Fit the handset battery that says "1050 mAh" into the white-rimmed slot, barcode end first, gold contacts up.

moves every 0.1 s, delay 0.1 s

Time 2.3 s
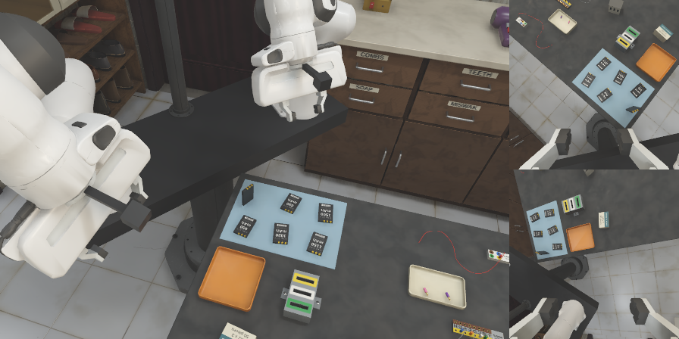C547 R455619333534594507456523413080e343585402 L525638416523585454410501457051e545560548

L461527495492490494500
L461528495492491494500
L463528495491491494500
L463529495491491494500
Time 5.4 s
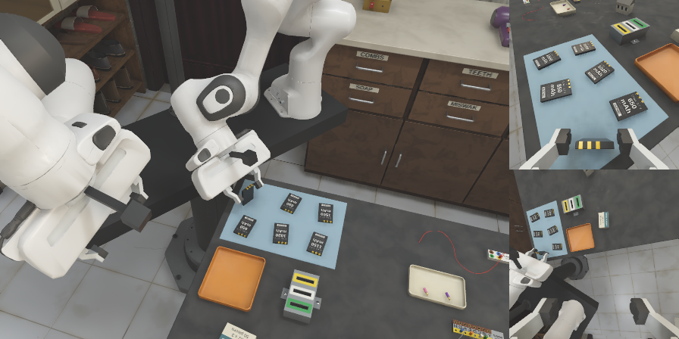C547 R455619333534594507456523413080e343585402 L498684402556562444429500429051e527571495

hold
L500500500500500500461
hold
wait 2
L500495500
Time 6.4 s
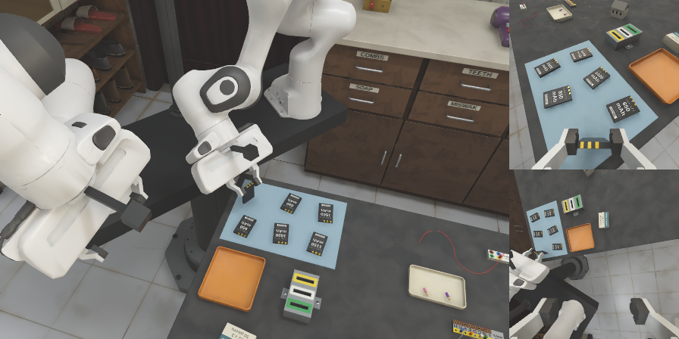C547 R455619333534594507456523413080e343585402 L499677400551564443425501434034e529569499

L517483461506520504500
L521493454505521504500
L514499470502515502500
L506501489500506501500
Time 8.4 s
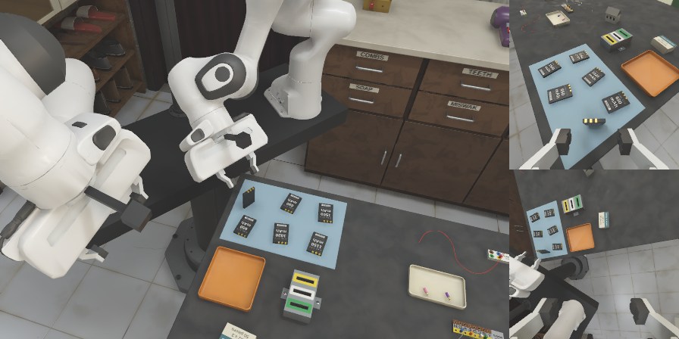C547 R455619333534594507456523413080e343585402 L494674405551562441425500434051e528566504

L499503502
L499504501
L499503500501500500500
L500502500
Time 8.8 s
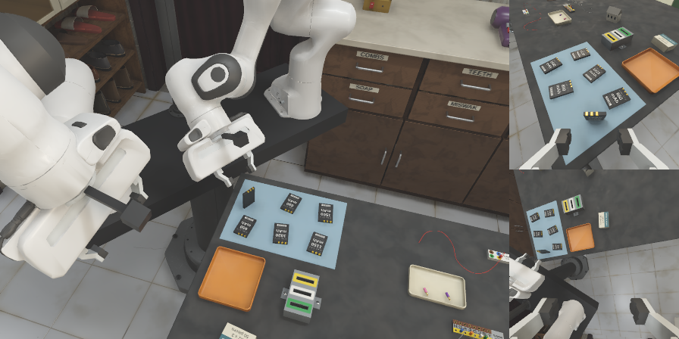C547 R455619333534594507456523413080e343585402 L493675406552562441425500434051e528567504

hold
hold
L500501499
L503507495
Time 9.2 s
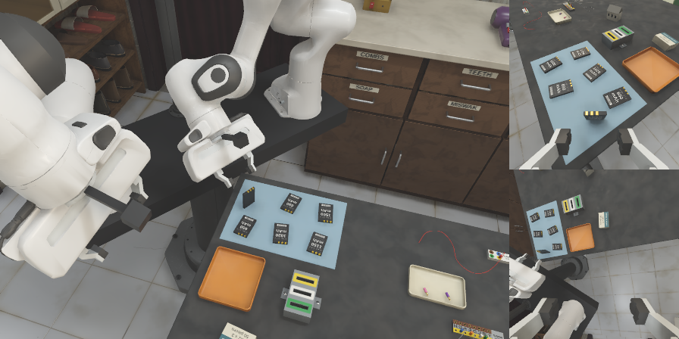C547 R455619333534594507456523413080e343585402 L493675406552562441425500434051e528567503

L507514491
L511518488
L511517487
L509513490
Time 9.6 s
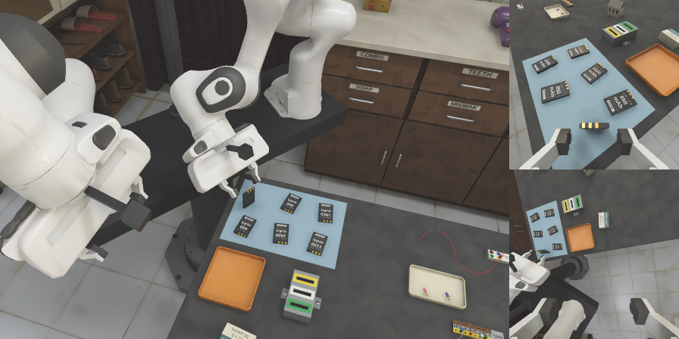C547 R455619333534594507455523413080e343585402 L497681402552562442425500433051e528569498

L505508494
L502503498
hold
hold
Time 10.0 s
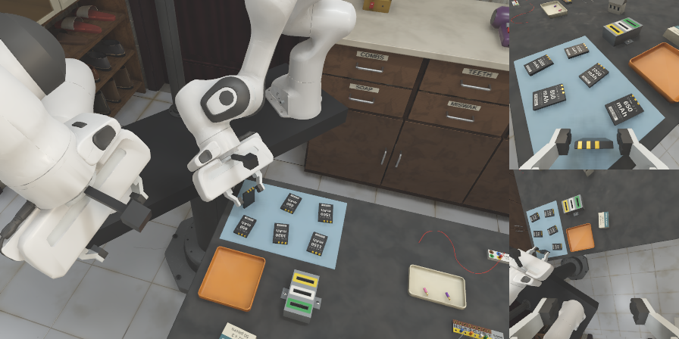C547 R455619333534594507455523413080e343585402 L499684399552562442425500434051e528571494

hold
L500500500500500500460
L500500500500500500460
L500500500500500500460
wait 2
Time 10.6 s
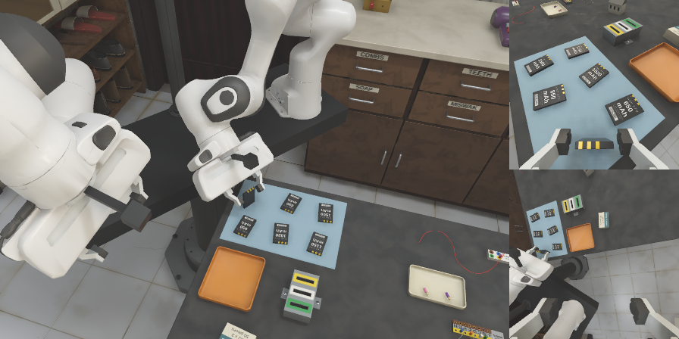C547 R455619333534594507456523413080e343585402 L499684400552562441425500434049e528571495

L500500500500500500461
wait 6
L500495500
L500488500
L501477496502505501500
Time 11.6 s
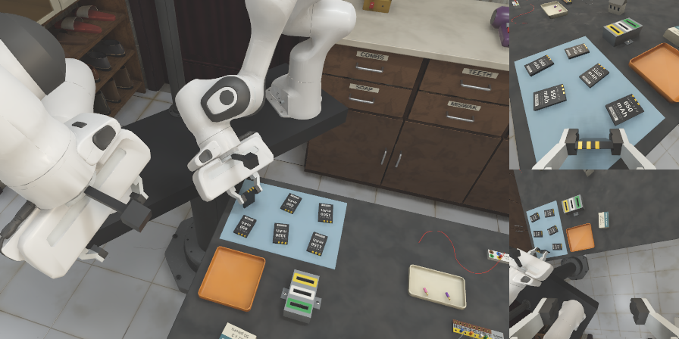C547 R455619333534594507456523413080e343585402 L499684400552562441425500434034e528571495

L504471489504511502500
L512474475505515503500
L517483462505519503500
L521492455504521503500
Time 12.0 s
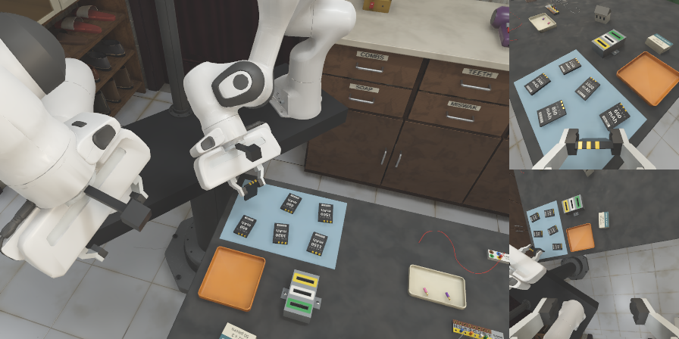C547 R455619333534594507456523413080e343585402 L501673394542566438416502445034e532567501

L521498454503522503500
L521501453501522503500
L522501453500522502500
L522500454498523502500
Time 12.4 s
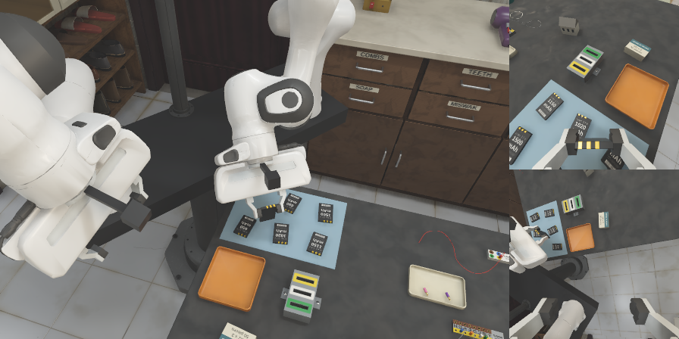C547 R455619333534594507455523413080e343585402 L510671374518570431403501475034e540572492

L521500454496522502500
L522502454495521501500
L520502457494520501500
L515502468494515501500
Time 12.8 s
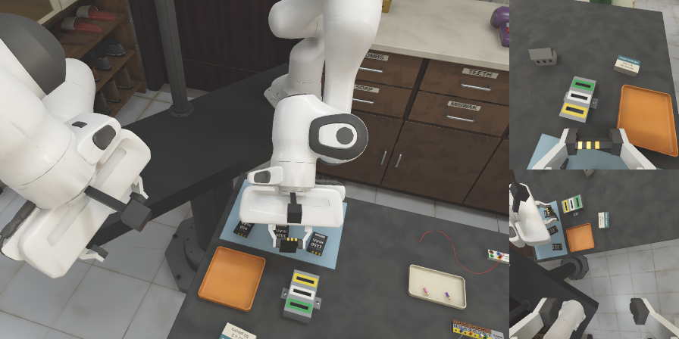C547 R455619333534594507455523413080e343585402 L519670355493568427400499509034e549584478

L509502478495509501500
L504501482497506500500e511517490
L505504486498505500500e519514494
L505505489e517512496
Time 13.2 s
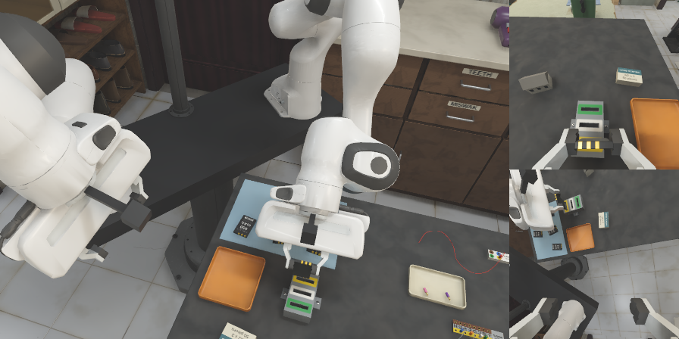C547 R455619333534594507455523413080e343585402 L523672345480563425403500526034e554594470

L504504492e507509496
L499505496e498505496
L501504498e494503497
L501504500e495501498
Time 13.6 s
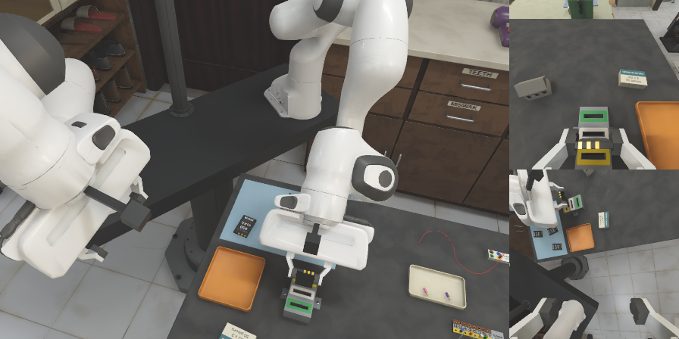C547 R455619333534594507455523413080e343585402 L525674341478562424404500528034e558598468

Le497500499
L499502501
hold
hold
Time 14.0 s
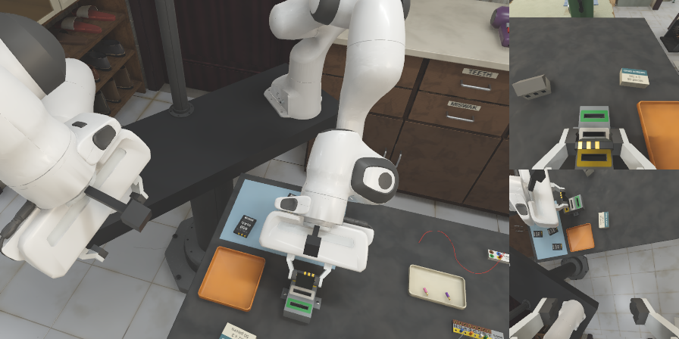C547 R455619333534594507456523413080e343585402 L525675341478562425404500528034e556599468

L500500500
L500501499
L499504498500501500500e510505499
L498505497e516508499
L500502495e516508499
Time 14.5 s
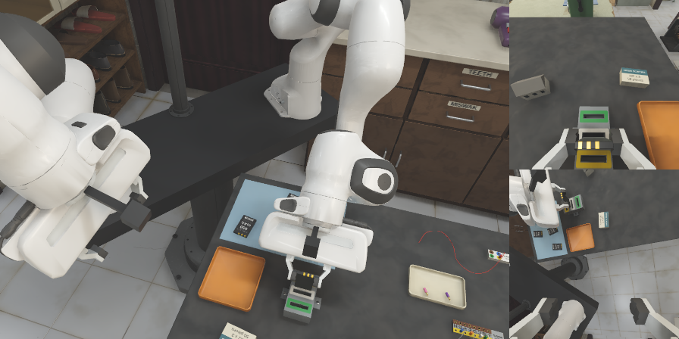C547 R455619333534594507456523413080e343585402 L524676341478562425404500528034e558600467

L500502497e510506499
L501504499e503504499
L501505499500500500500e498503498
L499506500
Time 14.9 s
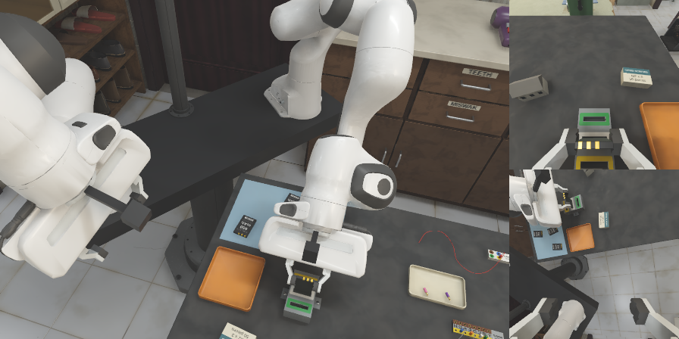C547 R455619333534594507456523413080e343585402 L524677340478562425404500528034e562603467

L500506500
L500505500
L500506500
L500506500
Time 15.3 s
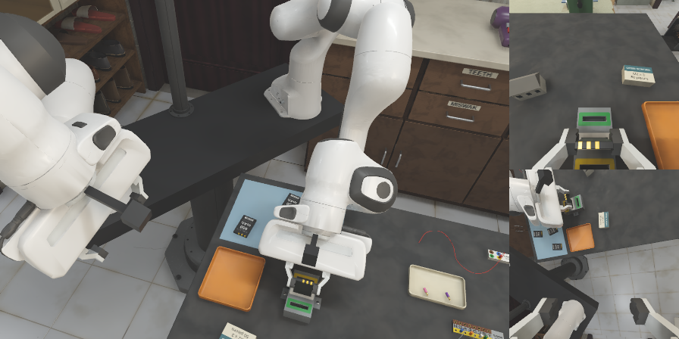C547 R455619333534594507456523413080e343585402 L524679340478562425404500528034e561604466

L500506500
L500505500
L500506500
L500507500
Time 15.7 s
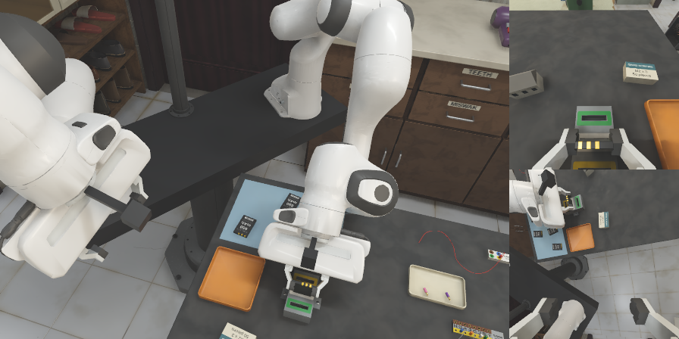C547 R455619333534594507456523413080e343585402 L524682340478562425404500528034e561606465

L500506500
hold
hold
L500502500500500500518
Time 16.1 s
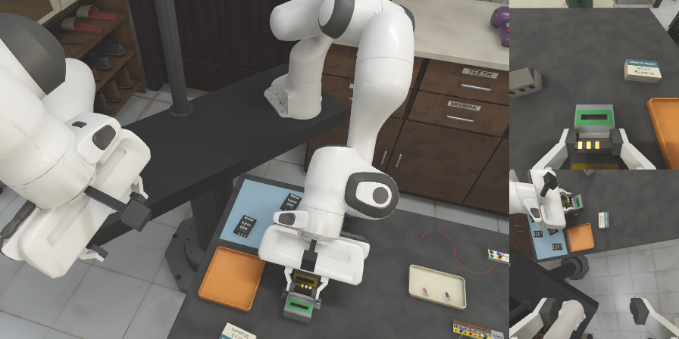C547 R455619333534594507456523413080e343585402 L524684340478562425404500528034e562607464

hold
hold
hold
hold
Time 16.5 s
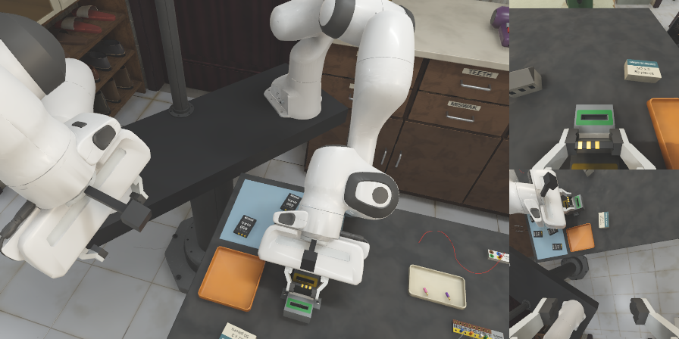C547 R455619333534594507456523413080e343585402 L524684340478562425404500528034e562607464

hold
L500499500
L501495502
L501488505
